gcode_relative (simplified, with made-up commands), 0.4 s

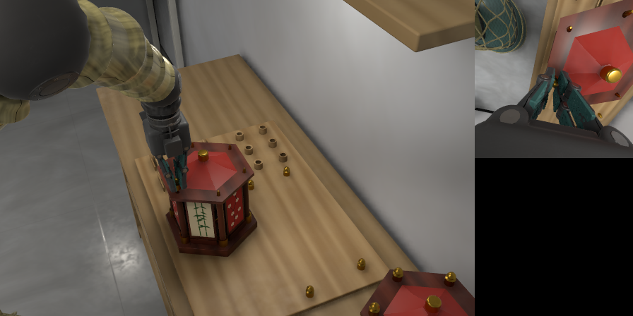R 607 -214 236, 0 -1 -100, 97 -24 0, 10. Base. Camera 274 -974 974, 41 64 -65, 81 -58 -5

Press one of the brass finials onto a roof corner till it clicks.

G91 G1 X-0.3 Y0.8 Z-6.5 A0.0 B0.0 C0.0 S0.0
